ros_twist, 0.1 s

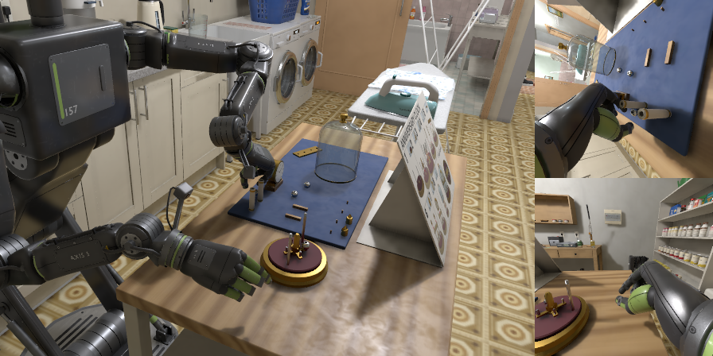R 589 -128 76, 58 50 -64, 82 -36 46, 0, tips 15 37 124, 16 57 126, 6 44 75, -10 40 66, -21 39 59. L 404 223 47, -33 25 -91, -62 -78 1, 13, tips 15 -27 124, 15 -66 125, 6 -44 75, -10 -40 66, -21 -39 60. Base. Camera 814 -677 596, -34 81 -47, 91 41 6

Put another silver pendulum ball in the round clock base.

right_twist: {linear: {x: 0.000, y: 0.000, z: 0.000}, angular: {x: 0.00, y: 0.00, z: 0.00}}
right_gripper: {position: 0.000}
right_thumb: {thumb_x: 0.000, thumb_y: 0.000, thumb_z: 0.000}
right_index: {index_x: 0.000, index_y: 0.000, index_z: 0.000}
right_middle: {middle_x: 0.000, middle_y: 0.000, middle_z: 0.000}
right_ring: {ring_x: 0.000, ring_y: 0.000, ring_z: 0.000}
right_little: {little_x: 0.000, little_y: 0.000, little_z: 0.000}
left_twist: {linear: {x: 0.010, y: 0.006, z: -0.010}, angular: {x: 0.00, y: 0.00, z: 0.00}}
left_gripper: {position: 0.013}
left_thumb: {thumb_x: 0.000, thumb_y: 0.000, thumb_z: 0.000}
left_index: {index_x: 0.000, index_y: 0.000, index_z: 0.000}
left_middle: {middle_x: 0.000, middle_y: 0.000, middle_z: 0.000}
left_ring: {ring_x: 0.000, ring_y: 0.000, ring_z: 0.000}
left_little: {little_x: 0.000, little_y: 0.000, little_z: 0.000}
cmd_vel: {linear: {x: 0.000, y: 0.000}, angular: {z: 0.00}}
